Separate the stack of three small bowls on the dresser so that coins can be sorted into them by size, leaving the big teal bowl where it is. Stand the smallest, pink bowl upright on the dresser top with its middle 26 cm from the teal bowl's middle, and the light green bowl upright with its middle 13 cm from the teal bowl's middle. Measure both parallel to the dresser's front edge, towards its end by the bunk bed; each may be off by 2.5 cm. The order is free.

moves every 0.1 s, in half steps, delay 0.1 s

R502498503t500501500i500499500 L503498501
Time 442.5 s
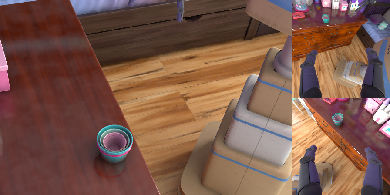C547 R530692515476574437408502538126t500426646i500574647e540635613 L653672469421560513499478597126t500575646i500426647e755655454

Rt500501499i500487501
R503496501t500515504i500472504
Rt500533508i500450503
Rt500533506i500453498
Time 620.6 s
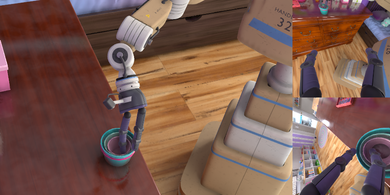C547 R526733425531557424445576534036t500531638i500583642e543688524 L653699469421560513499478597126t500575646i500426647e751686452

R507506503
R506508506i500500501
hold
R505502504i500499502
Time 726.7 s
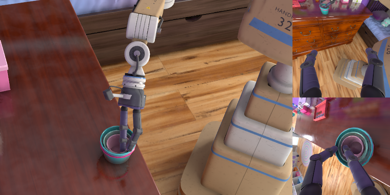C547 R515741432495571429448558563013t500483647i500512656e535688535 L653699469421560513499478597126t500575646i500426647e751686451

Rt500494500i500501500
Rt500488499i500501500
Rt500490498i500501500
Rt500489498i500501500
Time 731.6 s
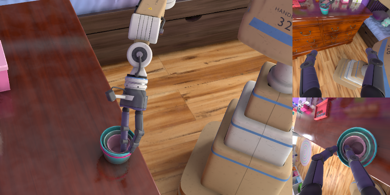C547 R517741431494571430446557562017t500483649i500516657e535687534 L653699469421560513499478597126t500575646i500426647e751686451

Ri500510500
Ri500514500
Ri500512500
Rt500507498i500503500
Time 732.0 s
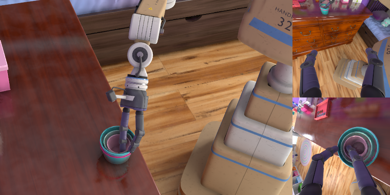C547 R517741431494571429446557562025t500485648i500527657e535687534 L653699469421560513499478597126t500575646i500426647e751686452

Ri500505500
hold
R499508505
R499508505
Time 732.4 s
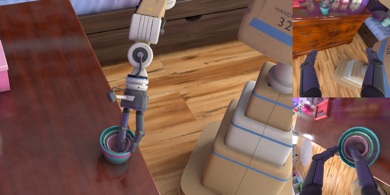C547 R517741431494570429446558562029t500486648i500532657e535687534 L653699469421560513499478597126t500575646i500426647e751686451

Rt500506498
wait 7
Ri500513497
Ri500493498
Ri500488498
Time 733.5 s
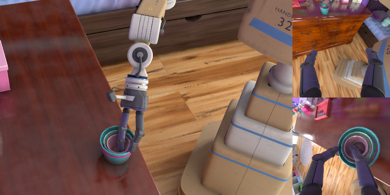C547 R517741431494570429446558562033t500486648i500536656e535687534 L653699469421560513499478597126t500575646i500426647e751686451

Ri500477496
Ri500482495
Ri500488495
Ri500491495
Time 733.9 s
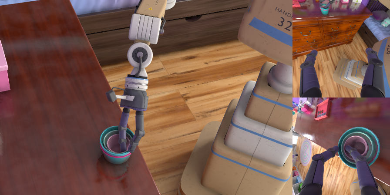C547 R517741431494570429446557562014t500486648i500517653e535687534 L653699469421560513499478597126t500575646i500426647e751686451

Ri500491494
Ri500489494
Ri500486492
Ri500483491
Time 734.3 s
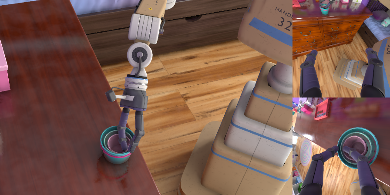C547 R517741431494571429446557562011t500484649i500512648e535687534 L653699469421560513499478597126t500575646i500426647e751686451

Ri500480489
Rt500501500i500499496
Rt500501500i500517500
Ri500520503
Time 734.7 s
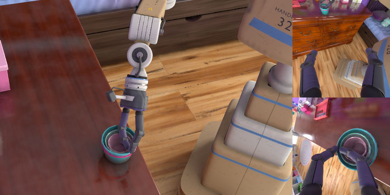C547 R517741431494571429446557562008t500483649i500507643e535687534 L653699469421560513499478597126t500575646i500426647e751686451

Ri500525505
Ri500531506
Ri500532503
Ri500526501
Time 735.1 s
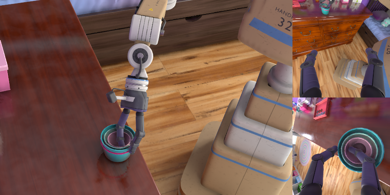C547 R517741431494572430446556563038t500484649i500538649e536687534 L653699469421560513499478597126t500575646i500426647e751686451

R500502504498500501500i500507501
hold
R499502505
hold
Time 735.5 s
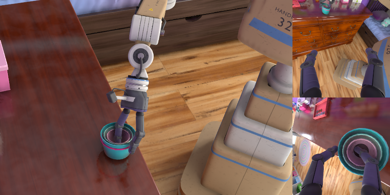C547 R517742431494571430446556562043t500484649i500544650e535687534 L653699469421560513499478597126t500575646i500426647e751686451

hold
hold
hold
hold
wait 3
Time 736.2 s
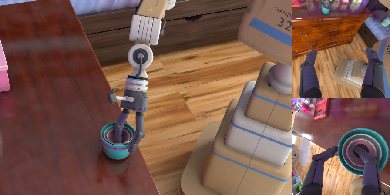C547 R517742431494571430446556562043t500484649i500543650e535687534 L653699469421560513499478597126t500575646i500426647e751686452

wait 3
R500492504
R500484504i500502500
R500470504i500504500
R499462505499498498500i500505500
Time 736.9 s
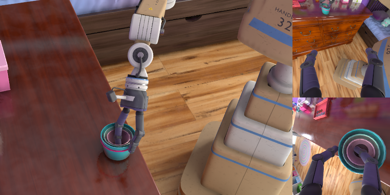C547 R517740431494571430446556562043t500484649i500544650e535686534 L653699469421560513499478597126t500575646i500426647e751686452

R492464510499488491500i500505500
R488472514499478482500
R485480518498476478500
R483480515497480479500e558496433
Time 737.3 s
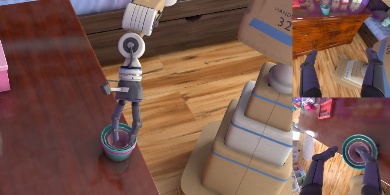C547 R514734433508571430445562556048t500484649i500549650e540682529 L653699469421560513499478597126t500575646i500426647e751686452

R491476512497484488500e547508446
R500480512e524508474
R505492509
hold
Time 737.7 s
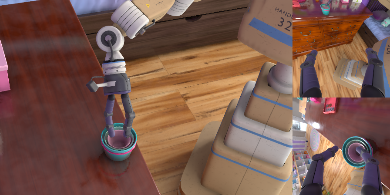C547 R512730435520569431445566550049t500484649i500549650e546682522 L653699469421560513499478597126t500575646i500426647e751686452

hold
hold
R506498506
R509500507
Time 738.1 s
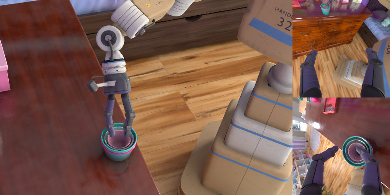C547 R512730435520569431445567550049t500484649i500549650e546682522 L653699469421560513499478597126t500575646i500426647e751686452

hold
hold
Rt500502500i500498501
Rt500524498i500471506
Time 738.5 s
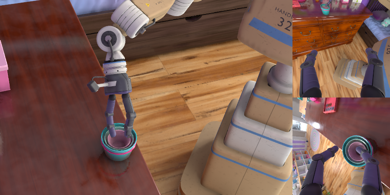C547 R513731435520569431445567550048t500485649i500549650e546682522 L653699469421560513499478597126t500575646i500426647e751686452

Rt500545489i500460505
Rt500550481i500465503
Ri500483500
Rt500521487i500487499
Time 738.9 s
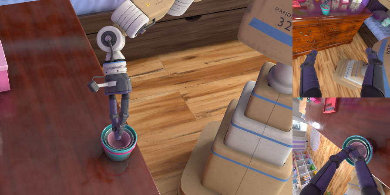C547 R513731435520569431445567550000t500522644i500531658e546682522 L653699469421560513499478597126t500575646i500426647e751686452

Rt500516487i500484499
Rt500514488i500484499
Ri500484500
Rt500510491i500480499
